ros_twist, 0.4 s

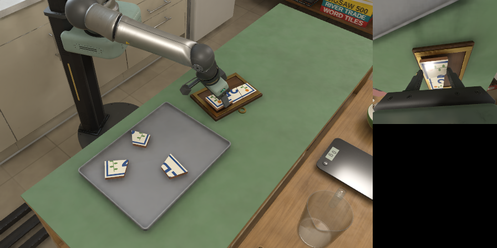R 591 -282 49, 26 31 -91, -76 65 0, 60. Camera 693 -1129 864, -16 64 -75, 96 27 2

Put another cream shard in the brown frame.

twist: {linear: {x: 0.001, y: 0.006, z: -0.023}, angular: {x: 0.00, y: 0.00, z: 0.00}}
gripper: {position: 0.050}
